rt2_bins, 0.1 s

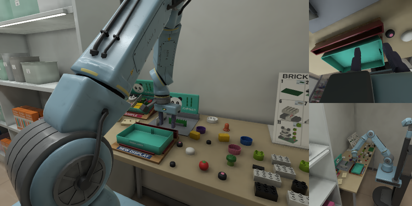R 528 63 78, 0 0 -100, -15 -99 0, 48. Base. Camera -58 -221 367, 84 46 -30, 47 -88 -3

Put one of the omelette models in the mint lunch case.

0 138 111 126 128 129 125 85 128 128 128
